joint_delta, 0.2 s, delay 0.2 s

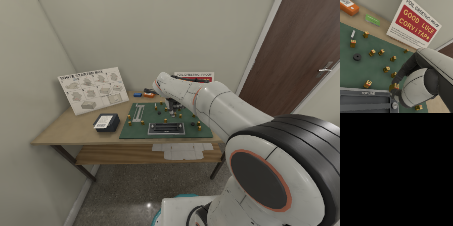R joints -21 -1 108 -51 64 45, 585 104 114, -4 -3 -100, 89 -45 -2, 0, tips 16 53 176, 24 82 177, 9 64 89, -14 61 80, -31 59 72. Torso joints 313. Base. Head -3 40. Camera 25 153 590, 77 -3 -64, -4 -100 0

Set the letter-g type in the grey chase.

R467588462388547702500t504513496i501489496m500500500r499500500l501500500 B500500500
